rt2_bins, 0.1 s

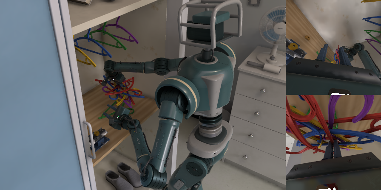R 618 -104 145, 9 -50 -86, 100 5 7, 4. L 438 214 212, 98 -21 -6, -10 -66 75, 36. Base. Camera -388 1065 1084, 48 -68 -55, -82 -57 -1

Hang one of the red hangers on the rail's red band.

0 126 130 132 140 124 99 255 133 130 127 124 129 124 171 128 128 128
